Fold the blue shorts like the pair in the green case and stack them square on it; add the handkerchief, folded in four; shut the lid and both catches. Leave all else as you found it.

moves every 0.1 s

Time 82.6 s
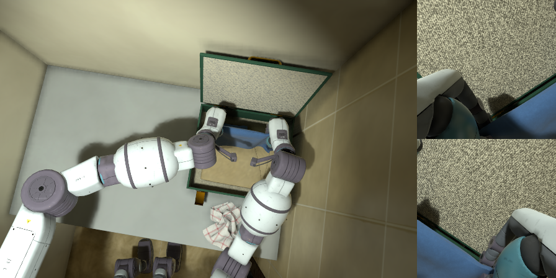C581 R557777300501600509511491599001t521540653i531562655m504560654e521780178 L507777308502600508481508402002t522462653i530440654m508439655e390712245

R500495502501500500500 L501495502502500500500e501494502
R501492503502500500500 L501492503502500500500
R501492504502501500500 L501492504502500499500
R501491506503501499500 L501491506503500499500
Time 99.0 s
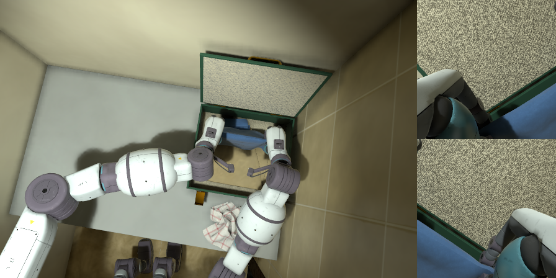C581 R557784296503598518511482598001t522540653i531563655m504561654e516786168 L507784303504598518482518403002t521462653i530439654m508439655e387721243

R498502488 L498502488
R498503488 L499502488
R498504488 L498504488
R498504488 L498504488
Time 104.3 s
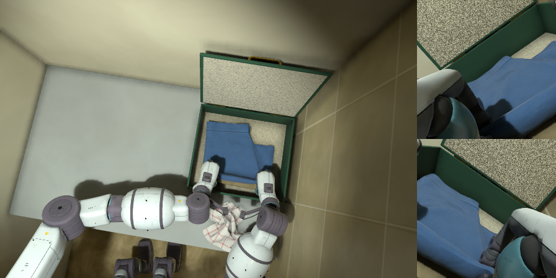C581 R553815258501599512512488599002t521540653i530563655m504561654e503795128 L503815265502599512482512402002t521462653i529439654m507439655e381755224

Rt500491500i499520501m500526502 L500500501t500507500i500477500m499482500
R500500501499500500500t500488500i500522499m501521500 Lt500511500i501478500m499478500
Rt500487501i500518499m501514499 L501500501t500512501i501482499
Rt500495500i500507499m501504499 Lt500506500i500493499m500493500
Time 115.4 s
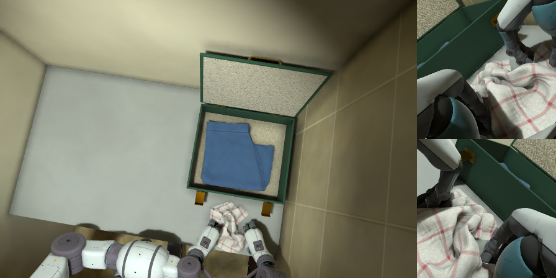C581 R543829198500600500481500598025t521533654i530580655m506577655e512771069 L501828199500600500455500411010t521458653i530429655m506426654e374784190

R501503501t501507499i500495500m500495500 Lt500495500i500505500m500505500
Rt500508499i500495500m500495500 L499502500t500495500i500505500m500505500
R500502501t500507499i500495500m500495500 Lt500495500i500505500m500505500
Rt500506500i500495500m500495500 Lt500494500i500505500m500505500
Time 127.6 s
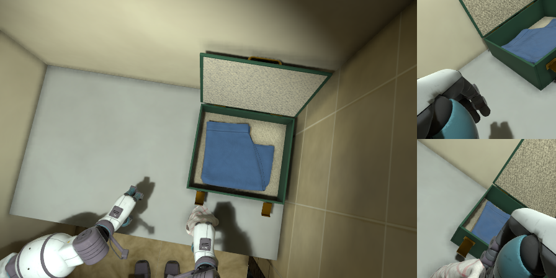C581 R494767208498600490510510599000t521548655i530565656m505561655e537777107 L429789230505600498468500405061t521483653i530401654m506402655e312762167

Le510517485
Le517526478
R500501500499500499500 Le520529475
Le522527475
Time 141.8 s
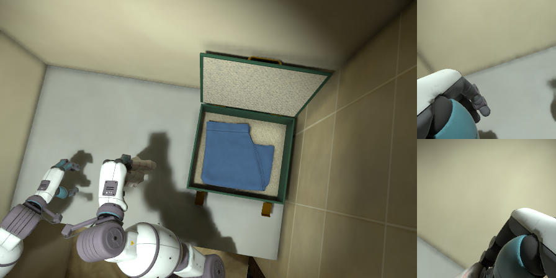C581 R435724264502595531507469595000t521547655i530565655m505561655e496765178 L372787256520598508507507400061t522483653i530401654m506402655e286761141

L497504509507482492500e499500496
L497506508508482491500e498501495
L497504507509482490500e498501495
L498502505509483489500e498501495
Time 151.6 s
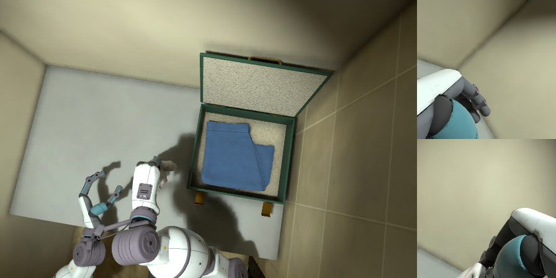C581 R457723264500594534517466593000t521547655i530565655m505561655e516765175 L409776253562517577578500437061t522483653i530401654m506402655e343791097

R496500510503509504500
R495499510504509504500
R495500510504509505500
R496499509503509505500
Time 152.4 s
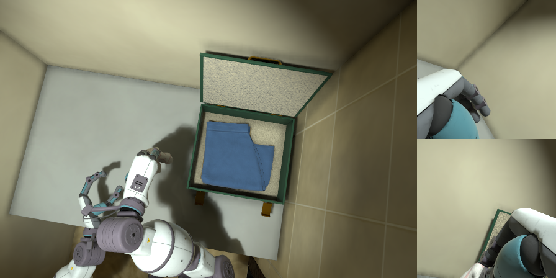C581 R453722272497590543544462581000t521548655i530565655m505561655e505767176 L409776253562517577578500437061t522483653i530401654m506402655e343791097

R496499508503509504500
R496500509503509504500
R496500509503508504500
R497500508503508505500e490499502
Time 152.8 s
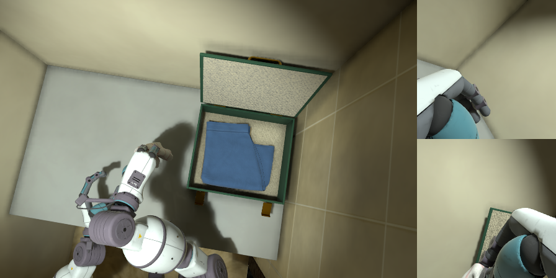C581 R451722276497588547557463574000t521548655i530565655m505561655e499767177 L409776253562517577578500437061t522483653i530401654m506402655e343791097

R497500508503509505500
R497501508503509504500
R496501508503509504500
R496500508503509504500
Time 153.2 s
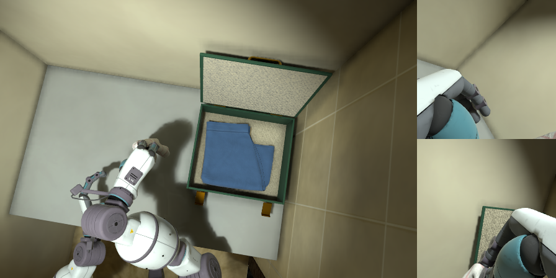C581 R450722280497586551568464564000t521548655i530565655m505561655e494767178 L409776253562517577578500437061t522483653i530401654m506402655e343791097

R497500508503509504500
R497500508503509504500
R497501507503509504500
R497500507503509504500
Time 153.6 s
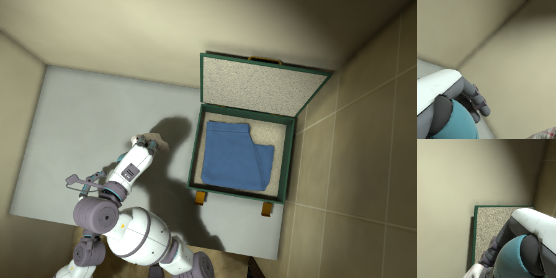C581 R449722283499584555578467553000t521548655i530565655m505561655e487766179 L409776253562517577578500437061t522483653i530401654m506402655e343791097

R497501507502509504500
R497500507502508505500
R497501507503508505500e491495504
R497500507503509504500e499492508
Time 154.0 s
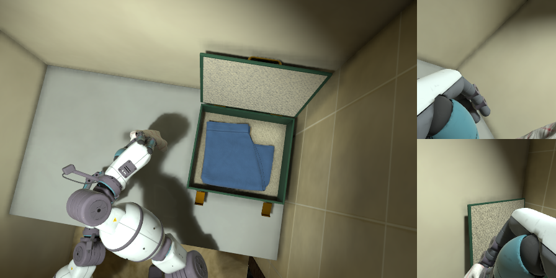C581 R448722286499582557585471543000t521548655i530565655m505561655e482764180 L409776253562517577578500437061t522483653i530401654m506402655e343791097

R498500506503509504500e503489511
R498500505502507503500e501492508
R499501503501505502500e497496504
R499500502
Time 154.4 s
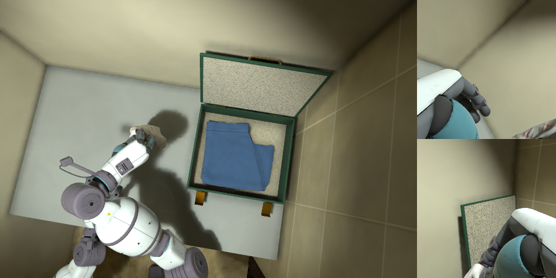C581 R447722288502580560591473532000t521548655i530565655m505561655e482761183 L409776253562517577578500437061t522483653i530401654m506402655e343791097

hold
hold
R501500500500500501500
hold
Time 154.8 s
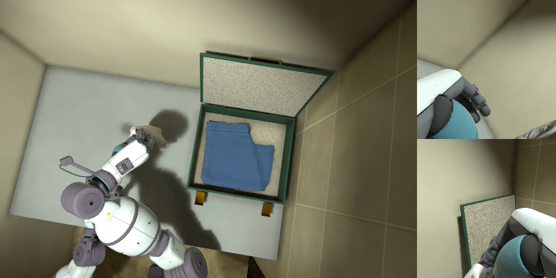C581 R447722288502580560591474532000t521548655i530565655m505561655e482761183 L409776253562517577578500437061t522483653i530401654m506402655e343791097

hold
hold
hold
hold
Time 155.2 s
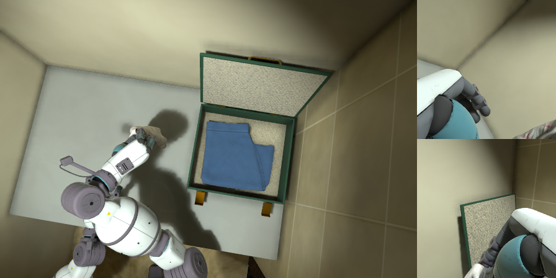C581 R447722288502580560591474532000t521548655i530565655m505561655e481761183 L409776253562517577578500437061t522483653i530401654m506402655e343791097

hold
hold
R500499500
hold
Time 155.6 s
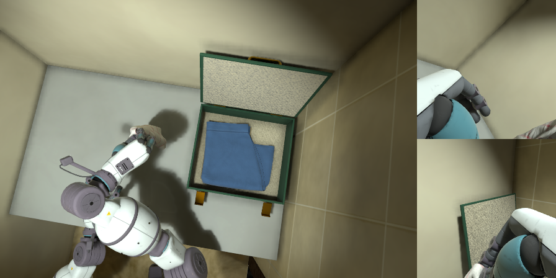C581 R447722288502580560591474532000t521548655i530565655m505561655e481761183 L409776253562517577578500437061t522483653i530401654m506402655e343791097

hold
hold
hold
hold
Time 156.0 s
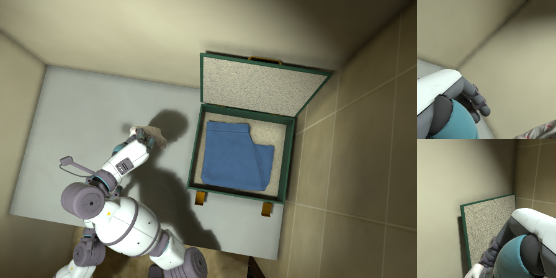C581 R447722288502580560591474532000t521548655i530565655m505561655e481761183 L409776253562517577578500437061t522483653i530401654m506402655e343791097

hold
hold
hold
hold
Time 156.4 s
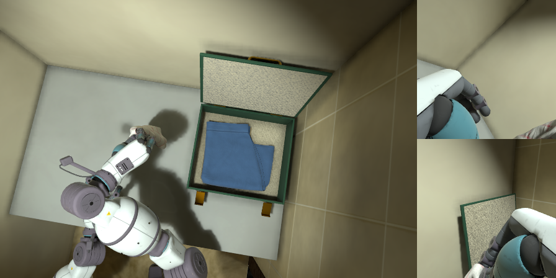C581 R447722288502580560591474532000t521548655i530565655m505561655e481761183 L409776253562517577578500437061t522483653i530401654m506402655e343791097

hold
hold
hold
L501500500
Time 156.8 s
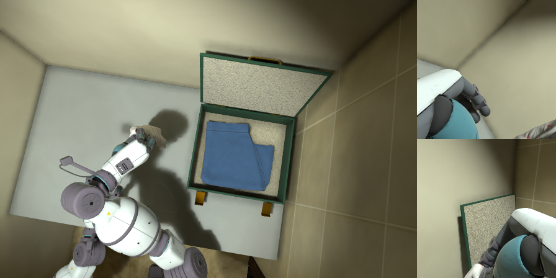C581 R447722288502580560591474532000t521548655i530565655m505561655e481761183 L409776253562517577578500437061t522483653i530401654m506402655e343791097

L505498500500499500500
L509495500500497500500
L515492501501495499500
L521491502502493499500e540512501
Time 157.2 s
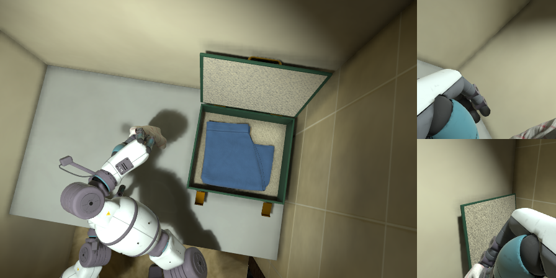C581 R447722288502580560591474532000t521548655i530565655m505561655e481761183 L414773254558516580581500441061t522483653i530401654m506402655e349794097

L523491503501492499500e543511503
L523491504501492499500e537508509
L522493506501491499500e529505514
L522495508502491499500e524503519
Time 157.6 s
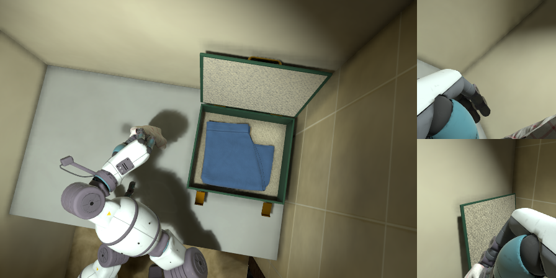C581 R447722288502580560591474532000t521548655i530565655m505561655e481761183 L423770256547514587588500452061t522483653i530401654m506402655e365797101

L521495511502492499500e520501523
L520499512501493500500e523501520
R500500500 L518500514502495500500e525501516
L517501516502496499500e525500515
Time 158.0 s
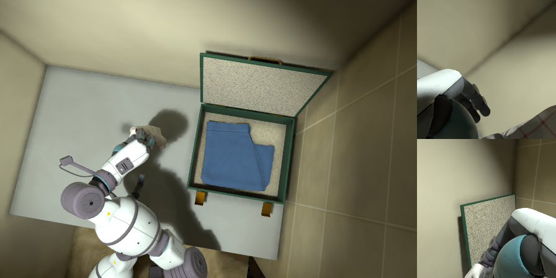C581 R447722288502580560591474532000t521548655i530565655m505561655e481761183 L430769262539511591592500461061t522483653i530401654m506402655e375798109

L514503518501497499500
L512502519501497499500
L508503516
L505503512500499500500
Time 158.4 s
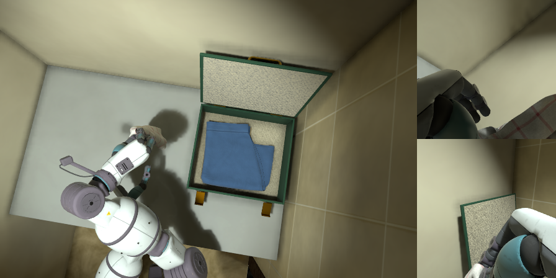C581 R447722288502580560591474532000t521548655i530565655m505561655e481761183 L435770269536509593593500464061t522483653i530401654m506402655e383797116

L502501506500499500500
hold
hold
hold
hold
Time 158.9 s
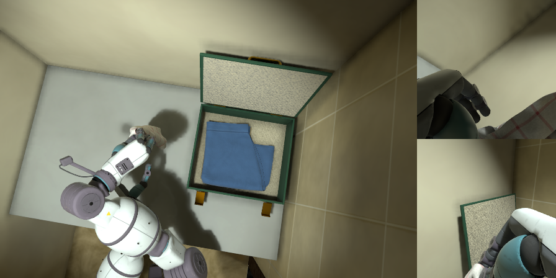C581 R447722288502580560591474532000t521548655i530565655m505561655e481761183 L435770270535509593594500465061t522483653i530401654m506402655e385797117

L498501500500503500500t500497500i500502500m500502500
L495501500500505500500t500494500i500505500m500506500
L492501500500508500500t500491500i500508500m500509500
L491502500500511500500t500490500i500510500m500510500e465497501
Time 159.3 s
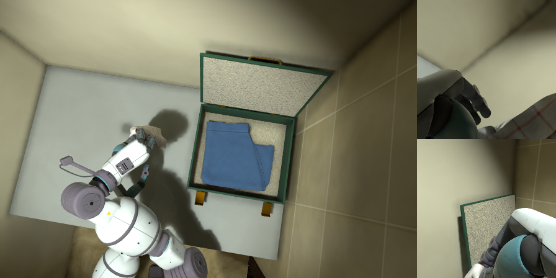C581 R447722288502580560591474532000t521548655i530565655m505561655e481761183 L434770270541509591591500458050t522477653i530406654m506408655e379797116

L491503501500512500500t500490500i500510500m500505500e460495502
L492502501501512500500t500497500i500504500m500505500e461494504
L494501501500512500500t500497500i500504500m500504500
L495502502500512500500i500501500m500501500
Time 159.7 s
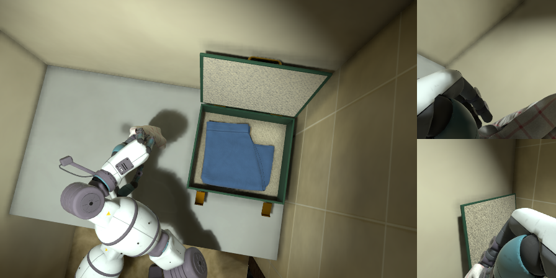C581 R447722288502580560591474532000t521548655i530565655m505561655e481761183 L431772270557509582582500443034t522470653i530415654m506415655e363794118

L495499504500512500500t500491498i500507499m500503499
L496500506500512500500t500499500i500501500m500501500
L497501507500512500500t500496499i500502499m500503499
L497501508500512500500t499503501i500498501m500499500
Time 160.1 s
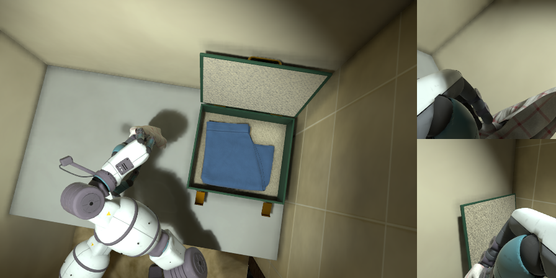C581 R447722288502580560591474532000t521548655i530565655m505561655e481761183 L431772272570509571571500430027t522465653i530419654m506417654e349790122

L498500507500510500500e471484516
L499499505500507500500e479487513
L499500503t500501500
hold
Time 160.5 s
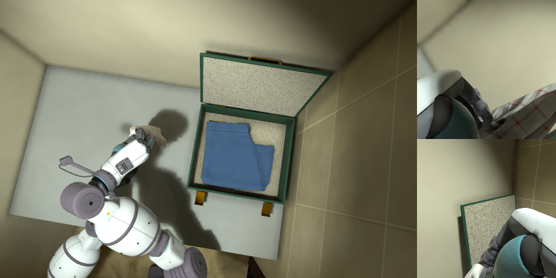C581 R447722288502580560591474532000t521548655i530565655m505561655e481761183 L430772274577508563563500423030t521467653i530417655m506416654e341785127

hold
hold
hold
hold
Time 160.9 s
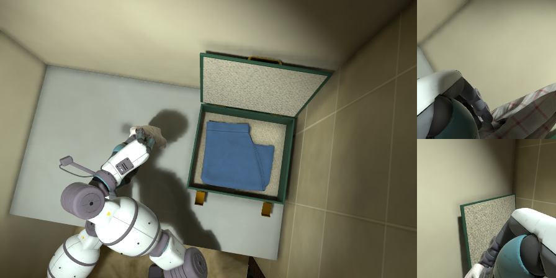C581 R447722288502580560591474532000t521548655i530565655m505561655e481761183 L430772274577509563563500423030t521467653i530417655m506416654e341785127

hold
hold
hold
hold
hold
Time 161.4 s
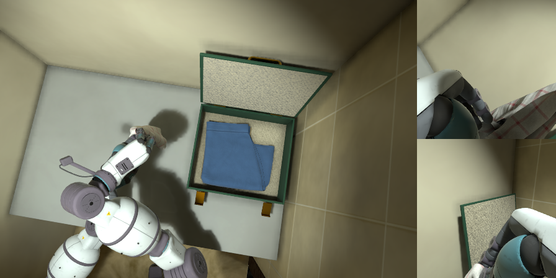C581 R447722288502580560591474532000t521548655i530565655m505561655e481761183 L430772274577509563563500423030t521467653i530417655m506416654e341785127

hold
hold
L502500501
L504500502
L506501504
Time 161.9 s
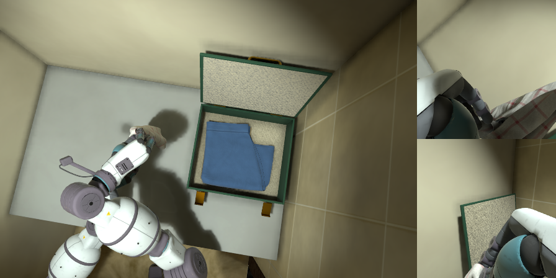C581 R447722288502580560591474532000t521548655i530565655m505561655e481761183 L431772274577509563563500423030t521467653i530417655m506416654e342785127

L507501505
L507501506
L507501506
L507501506
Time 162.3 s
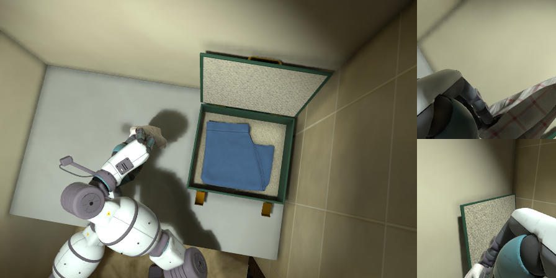C581 R447722288502580560591474532000t521548655i530565655m505561655e481761183 L434772277577509563563500423030t521467653i530417655m506416654e345786130

L507501506
L507501506
L507501505499500500500
L506500504e500498508
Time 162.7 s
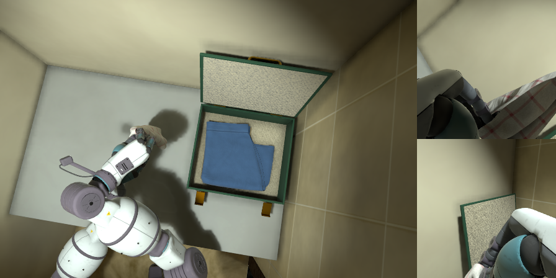C581 R447722288502580560591474532000t521548655i530565655m505561655e481761183 L437773279577509563563500423030t521467653i530417655m506416654e348786132

L504500503
hold
hold
hold
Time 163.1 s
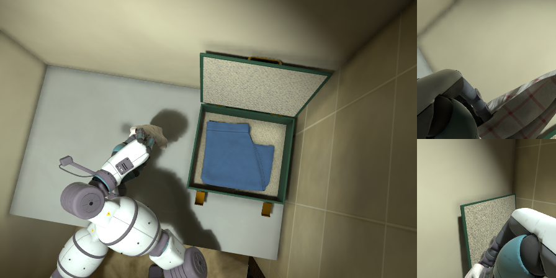C581 R447722288502580560591474532000t521548655i530565655m505561655e481761183 L438773280577509563563500423030t521467653i530417655m506416654e348786134

hold
hold
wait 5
L501500500t500499500i500503499m500501500
Lt500495500i500506499m500504500
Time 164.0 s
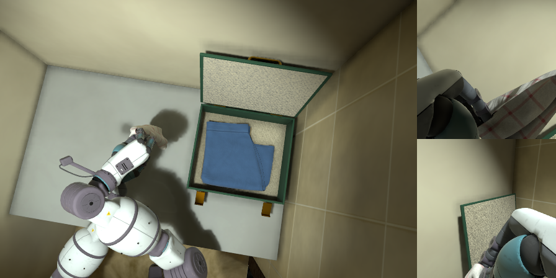C581 R447722288502580560591474532000t521548655i530565655m505561655e481761183 L438773280577509563563500423028t521467653i530419654m506417654e348786134

L502500500i500505500
Lt500496500i500504500m500504500
L501500500t500496500i500504500m500504500
L501500500t500496500i500505500m500504500
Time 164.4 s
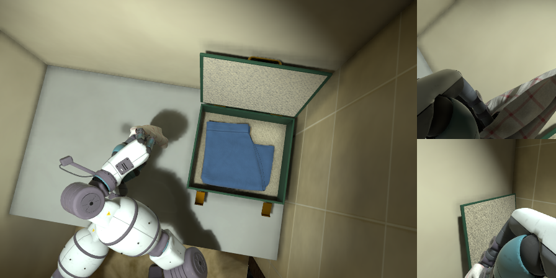C581 R447722288502580560591474532000t521548655i530565655m505561655e481761183 L439773280577509563563500423017t521461653i530425654m506423654e349786134

L502500500t500496500m500504500
Lt500496500i500504500m500504500
Lt500496500i500505500m500504500
Lt500496500i500505500m500505500
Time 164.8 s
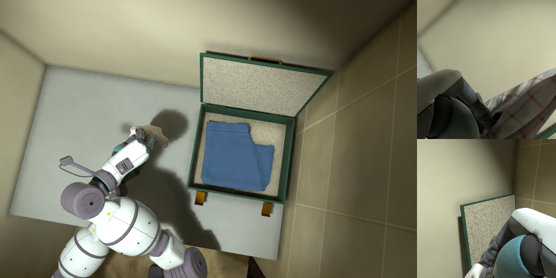C581 R447722288502580560591474532000t521548655i530565655m505561655e481761183 L439773280577509563563500423008t522457653i530430655m506427654e349786134

Lt500496500i500505500m500505500
Lt500496500i500505500m500505500
Lt500496500i500505500m500505500
Lt500495500i500506499m500505500
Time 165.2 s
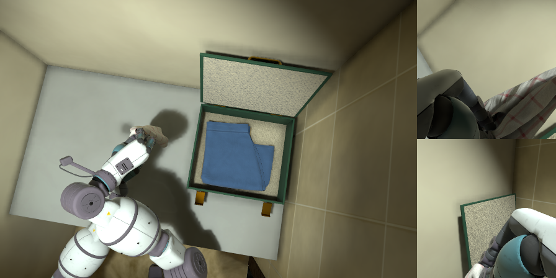C581 R447722288502580560591474532000t521548655i530565655m505561655e481761183 L439773280577509563563500423000t521453654i530435656m506434654e349786134

Lt500494500m500505500
Lt500496499i500504499m500502500
Lt501485495i499512496m500504498
Lt503473490i499520492m501508496
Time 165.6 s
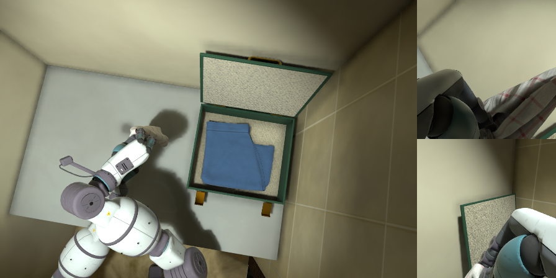C581 R447722288502580560591474532000t521548655i530565655m505561655e481761183 L439773280577509563563500423000t521452654i530436655m506438654e349786134

Lt504464485i498525489m501510495
hold
Li494519491
Li496521490
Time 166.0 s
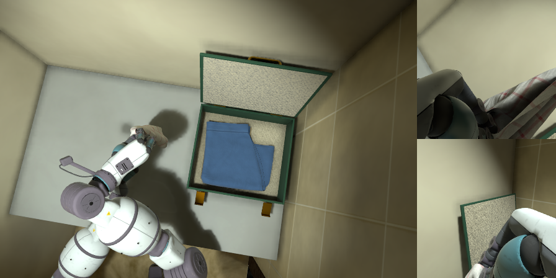C581 R447722288502580560591474532000t521548655i530565655m505561655e481761183 L439773280577509563563500423000t519448653i531439655m506439653e349786134

hold
L501500500
hold
hold
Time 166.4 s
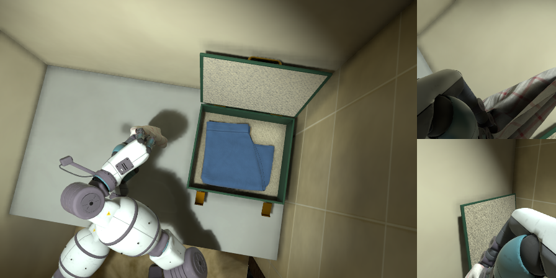C581 R447722288502580560591474532000t521548655i530565655m505561655e481761183 L440773280577509563563500423000t519448653i531439655m506439653e349786134

hold
hold
hold
L497498498500501501500
